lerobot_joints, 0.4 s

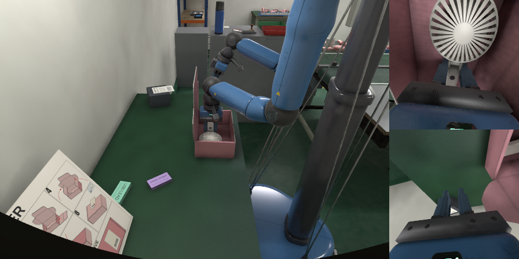R joints 0 -15 126 5 -88 -11, 422 -198 160, 39 8 -92, -21 98 0, 22. L joints -34 -3 94 0 -91 -41, 359 30 26, 0 0 -100, 96 27 0, 31. Torso joints 761. Base. Camera 131 895 648, 27 -78 -56, -95 -33 -1
{"right_j1.pos": 0.1, "right_j2.pos": -14.8, "right_j3.pos": 125.9, "right_j4.pos": 4.6, "right_j5.pos": -87.8, "right_j6.pos": -11.3, "right_grip.pos": 24, "left_j1.pos": -33.7, "left_j2.pos": -3.4, "left_j3.pos": 94.4, "left_j4.pos": 0.0, "left_j5.pos": -90.7, "left_j6.pos": -40.5, "left_grip.pos": 33, "t1.pos": 761.2, "forward.pos": 0.0, "left.pos": 0.0, "turn_left.pos": 0.0}

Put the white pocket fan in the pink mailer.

{"right_j1.pos": 0.1, "right_j2.pos": -14.8, "right_j3.pos": 126.0, "right_j4.pos": 4.6, "right_j5.pos": -87.8, "right_j6.pos": -11.3, "right_grip.pos": 24, "left_j1.pos": -33.8, "left_j2.pos": -3.4, "left_j3.pos": 93.3, "left_j4.pos": -0.1, "left_j5.pos": -89.5, "left_j6.pos": -40.5, "left_grip.pos": 22, "t1.pos": 761.2, "forward.pos": -0.2, "left.pos": 0.0, "turn_left.pos": 0.0}
